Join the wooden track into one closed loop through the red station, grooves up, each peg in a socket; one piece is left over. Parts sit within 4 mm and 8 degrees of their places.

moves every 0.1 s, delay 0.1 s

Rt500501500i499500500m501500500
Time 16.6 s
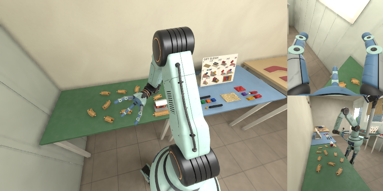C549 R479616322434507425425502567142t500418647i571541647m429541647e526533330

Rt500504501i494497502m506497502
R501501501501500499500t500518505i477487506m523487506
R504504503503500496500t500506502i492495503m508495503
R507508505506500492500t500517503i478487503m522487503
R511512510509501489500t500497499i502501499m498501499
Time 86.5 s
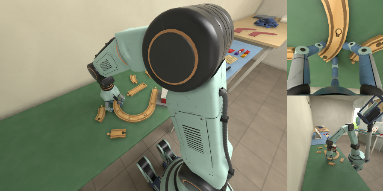C549 R461621339500600500402500481050t500464647i526516646m473515646e519516290

R500492500t500496500i504502500m495503500
R500485499502502503500t500493500i509505500m493504500
R499480497505505506500t500496500m494504500
R496482493510514514500
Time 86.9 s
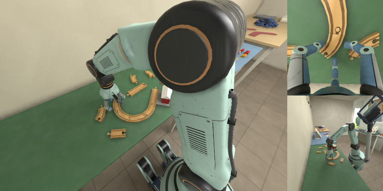C549 R460615339496600504401496484064t500458647i534520647m466519646e523513286

R492489489512524522500
R489495484506534523500
R484499481497541520500
R481500481489544513500
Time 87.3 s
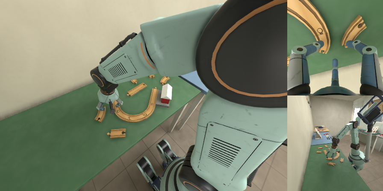C549 R454612333473594522411467531067t500458647i536521646m465521646e533508277

R481500481483543505500
R482502484480539493500
R485503489479532484500
R490503494485520485500
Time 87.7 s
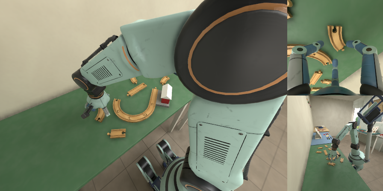C549 R447613326490599508444488582067t500458647i536521646m465521646e523512283

R496502497491510490500
R499501499496504495500
hold
hold
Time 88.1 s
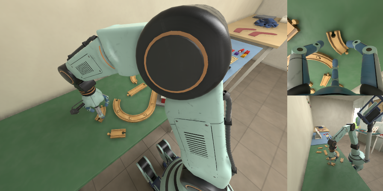C549 R446613325500600500451500587067t500458647i536521646m465521646e516516286

hold
R500504499
R499509499
R498514499
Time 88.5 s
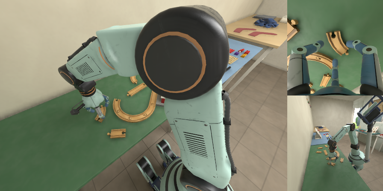C549 R446615325500600500451500587067t500458647i536521646m465521646e516516287

R498516499t500505500i496498500m504498500
R499514499
R500511500t500505500i496498500m504498500
R500506500t500505500i496497500m504498500
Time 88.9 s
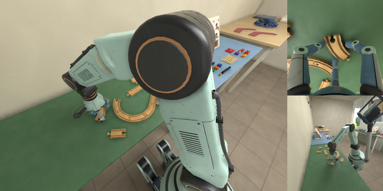C549 R446621324500600500451500587059t500463647i533519647m468519646e514517288

Rt500505500i496497500m504498500
Rt500505500i496497500m503498500
Rt500505500i496498500m503498500
Rt500502500i499499500m501499500
Rt500504498i494497498m505497499
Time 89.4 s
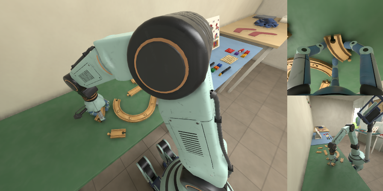C549 R446622324500600500451500587050t500468647i530517647m471516646e513517288

Rt500504498i493496498
Rt500506499i492495498m506498499
R500499500t500505499i493494498
R500496500m505500499
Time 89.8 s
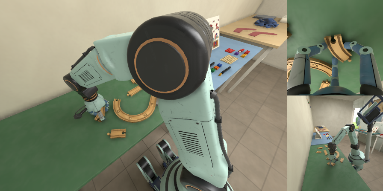C549 R446622324500600500451500587047t500470647i529518647m473515646e514517288

R500491500
R501479502501500503500i493494498
R503468505504500506500
R509466515510499513500
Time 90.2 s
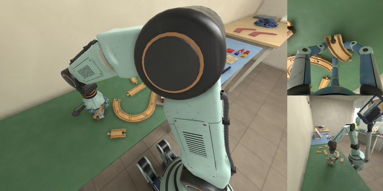C549 R446613325496600503451495587047t500470647i529517647m474515646e519514285

R514471527515498520500
R522481541520499522500
R526492549523499519500
R529498553521499513500i493494498m504501499
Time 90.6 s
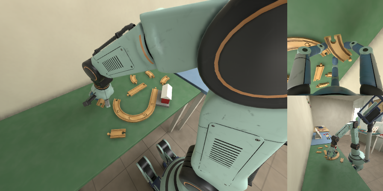C549 R454604342467589530456457579047t500470646i530517647m474515646e535507276

R532500554517500506500
R535501551512501499500
R538501547508501495500
R542501542506501493500
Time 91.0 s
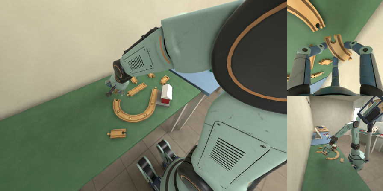C549 R469604364465582546457442570047t500470646i530517647m474516646e536507276

R545500537506501493500
R548500531505501492500
R552501526504501492500
R556502521500502490500
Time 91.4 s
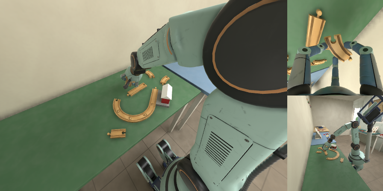C549 R490603378474581552451442566047t500470646i530517647m474516646e536508276

R558505516495501488500
R559512514485500486500
R558519512476500485500
R549524510472500486500
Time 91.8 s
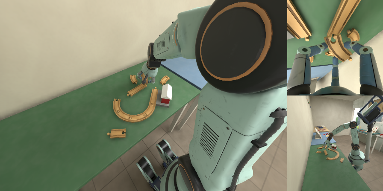C549 R516608383489594533442467575047t500470646i530517647m474516646e534510285

R539525507472500489500
R525519504478500493500
R512511502487500496500
R505504500494500498500m502501500
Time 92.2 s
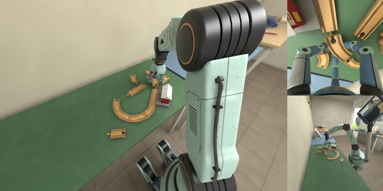C549 R528616384499600502440498580047t500470646i530517647m474516646e534518303

R501501500
hold
hold
R500501500
R500502499500501500500
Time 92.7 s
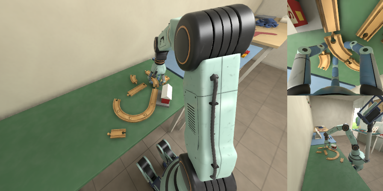C549 R528616384500600500440500580048t500470646i530517647m474516646e534519304

R500503498
R499504497500502500500
R499504497500502500500
R500504498
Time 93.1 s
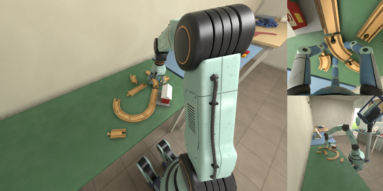C549 R528618383500600500442500581048t500470646i530517647m474516646e534519304

R500504499
R500504500
R500505500
R500505500
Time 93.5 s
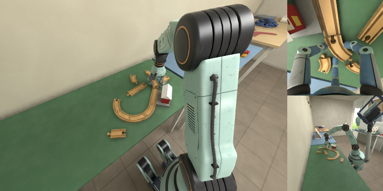C549 R528620383500600500442500582048t500470646i530517647m474516646e534519304

R500504500
R500503499
R500503499
hold
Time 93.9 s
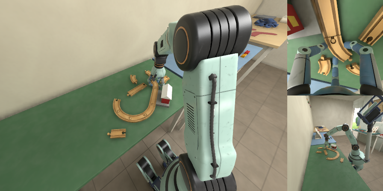C549 R528621382500600500442500582048t500470646i530517647m474516646e534519305

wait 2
Rt500502500i496497499m502500500
R500499501t500499500i499500500m500499500
Rt500498500i502501500m498501500
R500499500t500499500i501500500m499501500
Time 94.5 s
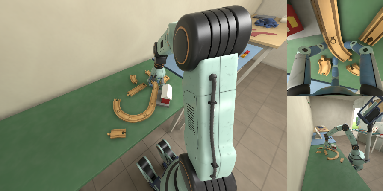C549 R528621383500600500442500582049t500469647i531518647m473515646e534519305

R500496499t500498500i502501500m498502500
R500491500t500496500i503502500m496503500
R498481501503500501500t500489500i508505500m490505500
R494473502508500502500t500490500i506503499
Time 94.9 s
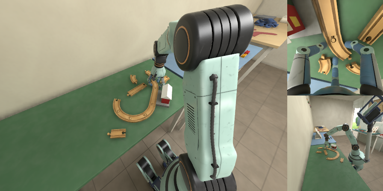C549 R528619383500600501442499582056t500465647i533519647m470518646e534518302

R483473505517499504500
R471480508524498506500
R459489509522497507500t500499500
R451497505514496506500
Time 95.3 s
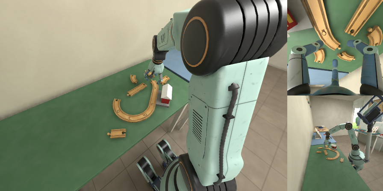C549 R518608387493596528441474577071t500457647i538522646m463521646e534512290

R451502493503496503500i499500500
R456505480493496500500
R465509474483496495500
R475512476476497491500
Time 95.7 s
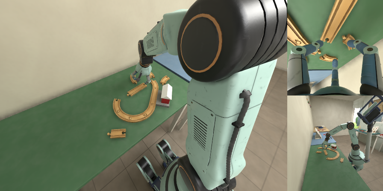C549 R498609382490596527438473573071t500457647i538522646m463522646e530513292

R485511484479498492500
R493507492486499494500
R498503496493500497500
hold
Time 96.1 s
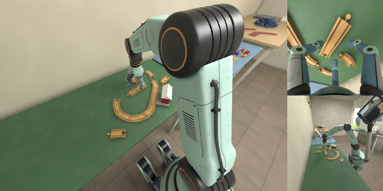C549 R492613375500600501434499575071t500457647i538522646m463522646e525519300

hold
hold
R500505500
R500510500
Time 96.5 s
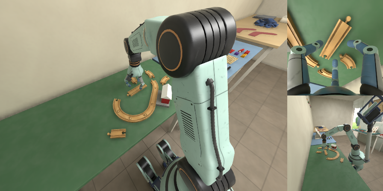C549 R492614375500600500434500576071t500457647i538522646m463522646e525519301

R500513500
R500515500t500505500i496498500m504498500
R500515499
R500511500t500505500i496498500m504498500
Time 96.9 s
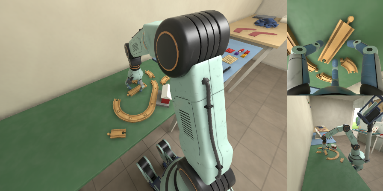C549 R492620375500600500434500576065t500460647i535521646m465520646e524520303

R500505500t500505500i496497500m504498500
Rt500505500i496497500m504498500
Rt500505500i496497500m504497500
R500500500t500501500i496498500m504497500
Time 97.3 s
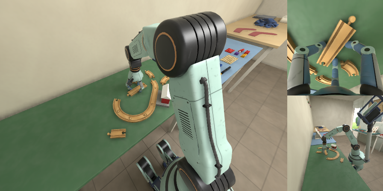C549 R492622375500600500434500576056t500465647i531518647m469518647e524521303

Ri496497500m499500500
Ri496497500m499500500
Ri496497500
Ri495497500
Ri495496500
Rt500505499i496497499m504497499
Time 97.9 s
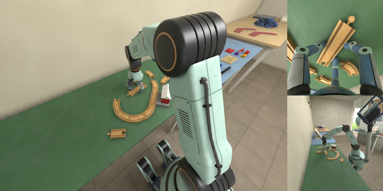C549 R492622375500600500434500576054t500464647i527517647m469518647e524521303

Rt500507498i495496497m507496498
hold
Rt500508498i496495498
R500496500t500507499i498495500m501496500
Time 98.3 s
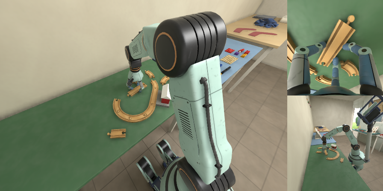C549 R492622375500600500434500576048t500465647i524516646m473517646e524521303

R500490500
R498478499504499502500
R495469498508496504500i499494498m501495499
R485471495515490507500
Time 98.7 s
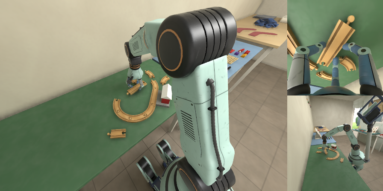C549 R491613375497600506432493573048t500465647i524516647m473517646e526517297

R474480493519483509500
R463492491515477505500
R456503491506473498500t500507498i500495500m500496500
R456514493495474492500
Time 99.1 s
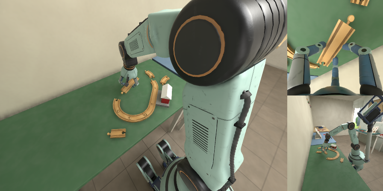C549 R476609372486596523414477545048t500464647i525516646m473517646e527513290

R464519495486479487500
R477516498485486488500
R488511500489493492500
R496505499494498496500
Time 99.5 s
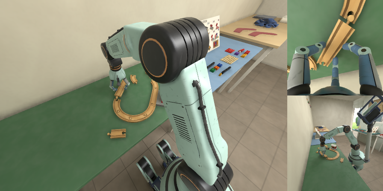C549 R465615370499600502403499526049t500464647i525516646m473517646e515524303

hold
R501500500500500500500
hold
hold
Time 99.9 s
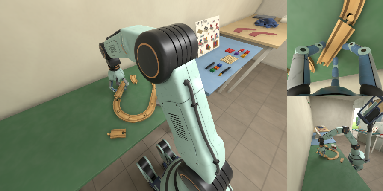C549 R465616370500600500403500525049t500464647i525516646m473517646e515525304

hold
R499501500
R499503499
R500504498
R500504498
R500504499
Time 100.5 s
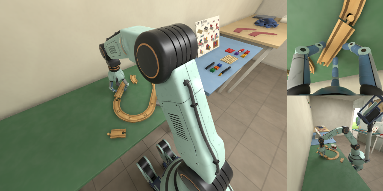C549 R465617369500600500403500526049t500464647i525516646m473517646e514525304

R500505499
R500505499
R500505500
R500505500
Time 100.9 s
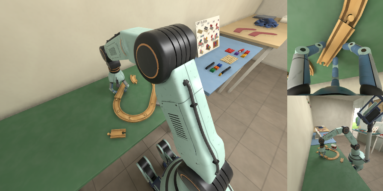C549 R465619369500600500403500526049t500464647i525516646m473517646e514526304

R500505499
R500504499
R500503500
hold
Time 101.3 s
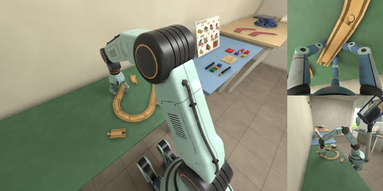C549 R465621369500600500403500526049t500464647i525516646m473517646e514526305

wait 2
Rt500504499i500497500m500498500
R500499500t500501500i499500500m501500500
Rt500498500i502501500m498501500
R500499500t500499500i501500500m499500500
R500496500t500498500i503501500m497501500
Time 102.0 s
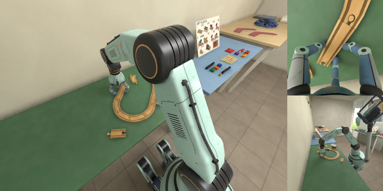C549 R465621369500600500403500526052t500462647i526517647m472518646e514526305

R500491500t500496500i505502500m495502500
R501481501503500502500t500494499i509504500m493503500
R503473503507498505500t500497499
R508474510515494510500i506502500
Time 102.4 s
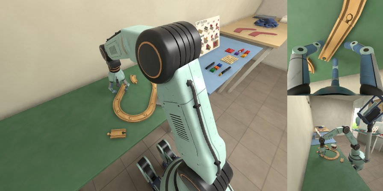C549 R465614370496600505403495524065t500457647i533520647m466520646e517522301

R513480519522490513500t500501500m498501500
R519489529522486509500t500501500m499500500
R523497537517483502500
R524502542509482494500
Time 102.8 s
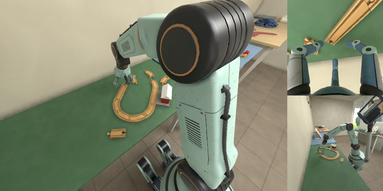C549 R473608383480593531402479500067t500458647i536520647m465521646e525515294

R523505543500483488500
R519510539487485485500
R515513531478488484500
R509511519481492487500
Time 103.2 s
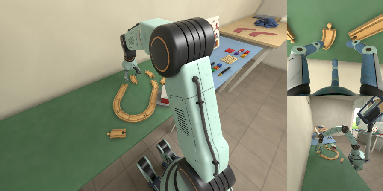C549 R482612398493599512402496478067t500458647i536520647m465521646e520529313

R504507509488496492500
R501503502494498497500
R501502500498500499500
hold
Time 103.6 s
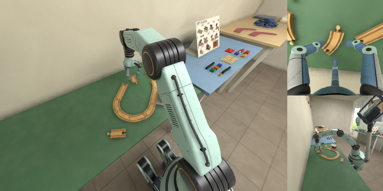C549 R483614400500600500403500474067t500458647i536520647m465521646e518538321

hold
R499504500
R500509501
R500513501
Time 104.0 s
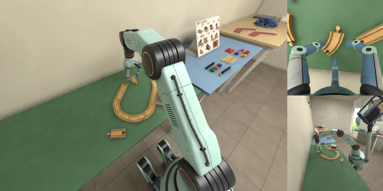C549 R483616400500600500403500475067t500458647i536520647m465521646e518538322

R500515501t500505500i495498500m504498500
R500513500
R500510500t500505500m504498500
R500506500t500505500i496497500m504497500
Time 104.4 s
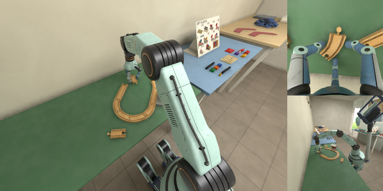C549 R483621401500600500403500475058t500463647i532519647m468519647e517539322

Rt500505500i496497500m504497500
Rt500505500i496497500m504498500
Rt500501500i495497500m501500500
Rt500502499i497498499m503498499
Rt500505498i494496498m506496498
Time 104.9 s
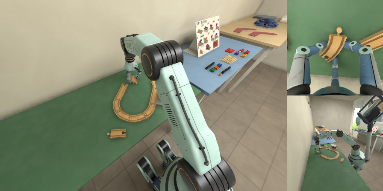C549 R483622401500600500403500475051t500466647i528516647m471517647e517540323

Ri495497498
Rt500506498i496496498
Rt500506499m502497500
R500496500i497495499m500497500
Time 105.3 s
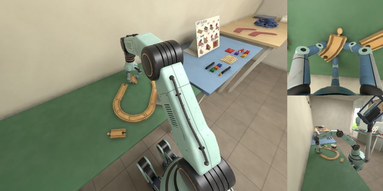C549 R483622401500600500403500475047t500467646i526517646m475516646e517540323

R500492500501500500500
R500484499504502502500
R499477498508505505500i498494499
R496479496515514510500
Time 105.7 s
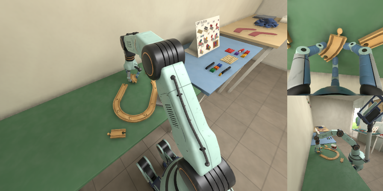C549 R483617400498600505403499477047t500467647i526517646m474516646e519534318

R492488495518524514500
R489495494511533514500
R487501494499538512500
R486507497487537505500
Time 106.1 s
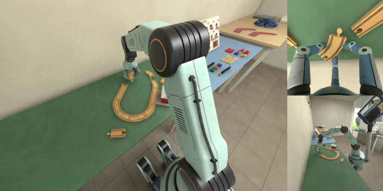C549 R479612399487596526403483516047t500466647i526516646m474516646e521525308

R487509498479531497500
R492509500481520493500
R497506501487510494500i499495499m499496500
R499503500493504497500
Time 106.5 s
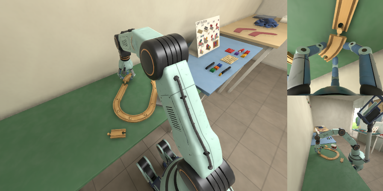C549 R475616398498600504417496556047t500466647i526516646m474516646e515538320

R499501500497501499500
hold
hold
hold
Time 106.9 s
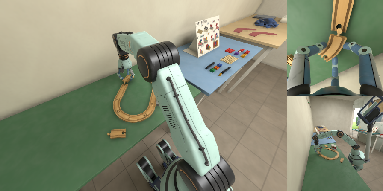C549 R475616398500600500418500557047t500466647i526516646m473515646e514540321

R500502499500499500500
R499504498500498500500
R499505497
R499505497500499500500
R499505499500499500500
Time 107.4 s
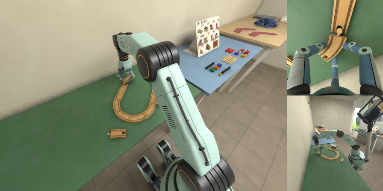C549 R474618397500600500417500556047t500466647i526516646m473515646e514539321

R500505500
R500505500
R500504499
R500504499
